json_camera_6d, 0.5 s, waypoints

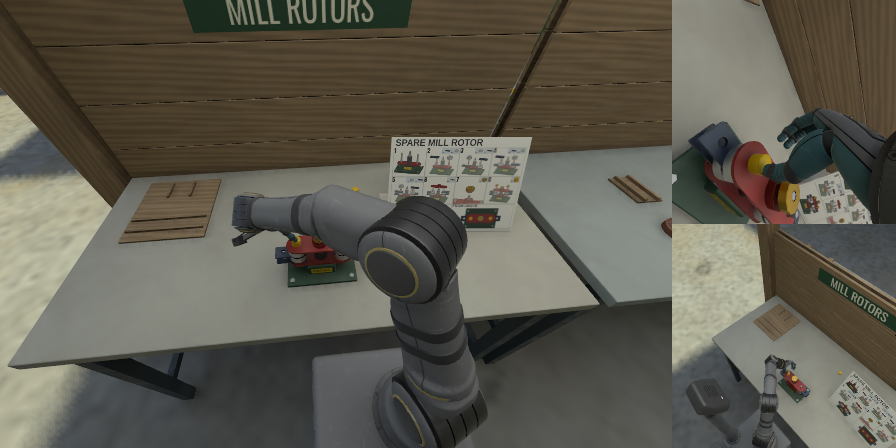R -109 19 677, 36 60 71, -10 -74 67, 35, tips 12 15 105, 17 63 105, 3 63 106. Base. Head -6 49. Camera 669, 0 -66 -75
{"arm": {"position": [-0.109, 0.019, 0.677], "rotation": [-0.927, 0.316, 0.203, -0.104, -0.736, 0.669], "gripper": 0.035, "thumb": [0.012, 0.015, 0.105], "index": [0.017, 0.063, 0.105], "middle": [0.003, 0.063, 0.106]}, "base": [0.000, 0.000, 0.000], "head": [-0.098, 0.850]}

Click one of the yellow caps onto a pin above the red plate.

{"arm": {"position": [-0.109, 0.020, 0.684], "rotation": [-0.925, 0.315, 0.211, -0.097, -0.735, 0.671], "gripper": 0.032, "thumb": [0.014, 0.018, 0.104], "index": [0.017, 0.062, 0.105], "middle": [0.003, 0.063, 0.106]}, "base": [0.000, 0.000, 0.000], "head": [-0.101, 0.849]}
